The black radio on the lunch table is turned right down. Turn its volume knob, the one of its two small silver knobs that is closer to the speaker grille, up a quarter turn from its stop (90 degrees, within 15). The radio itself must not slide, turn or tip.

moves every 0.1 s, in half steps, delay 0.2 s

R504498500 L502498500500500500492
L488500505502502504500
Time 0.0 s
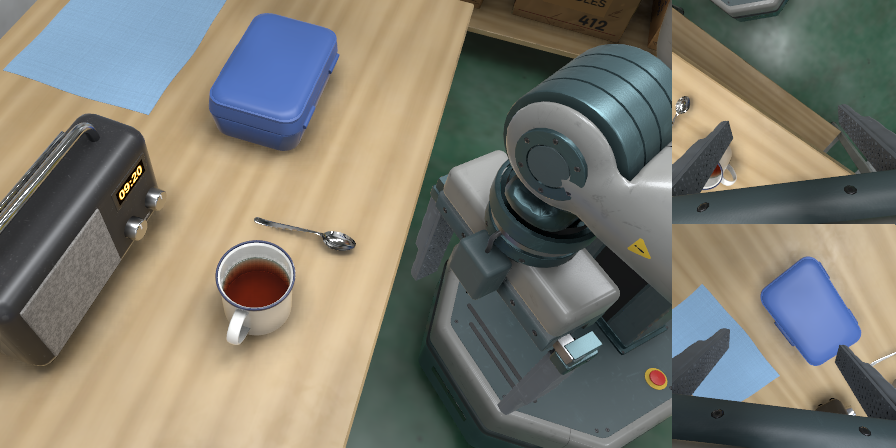C557 R481615428500600500547500412128e525560500 L539625302500600500547500412128e603569246

L467504511507506509482
L430510525514514519500
L391516539521522526481
L360520552525526534500
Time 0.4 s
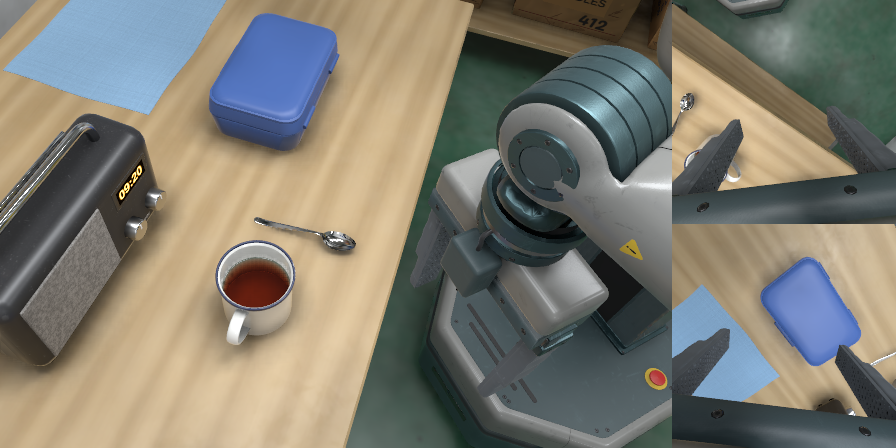C557 R481615428500600500547500412128e525560500 L534626304496600503544505410101e601571247

L345524558528528539482
L341528562530530541500e457566536
L341530562530530543481
L344534564530530543500
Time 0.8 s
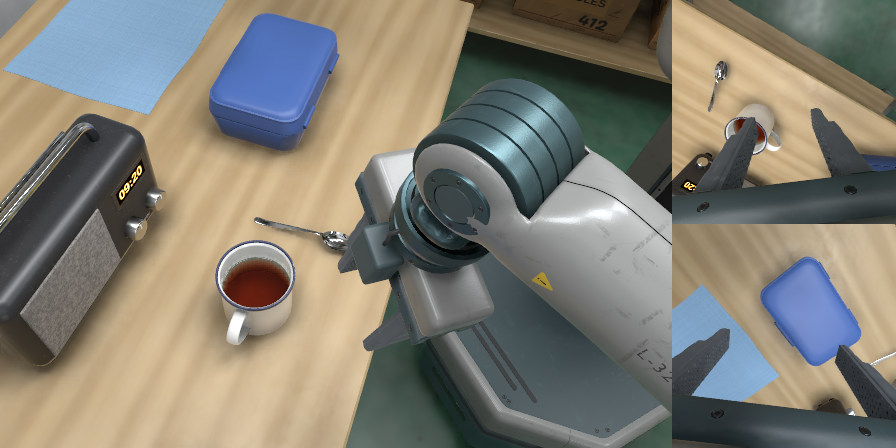C557 R481615428500600500547500412128e525560500 L510630313480596520527525407064e594580252

L346538566530530543500
L350546569531530545500
L357554573531530545500
L372562569528526543500
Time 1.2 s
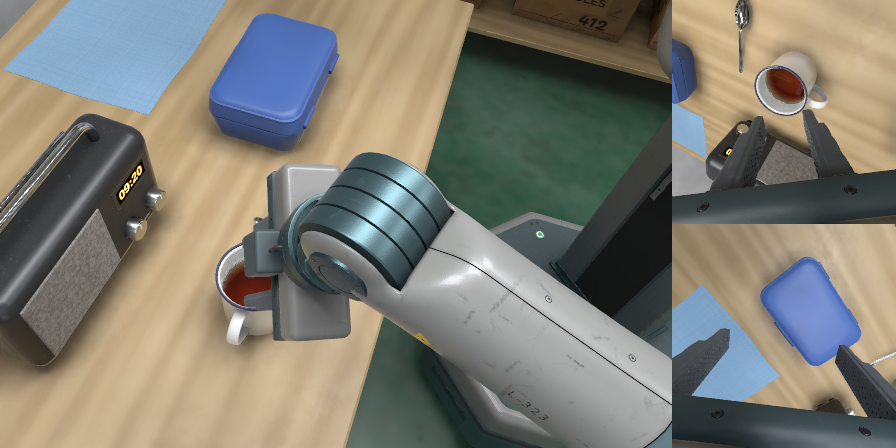C557 R481615428500600500547500412128e525560500 L485636323465584541503545411045e586593262

L394568565526524540500
L423562554521518532500
L452552539514514523500
L474532525510508515500
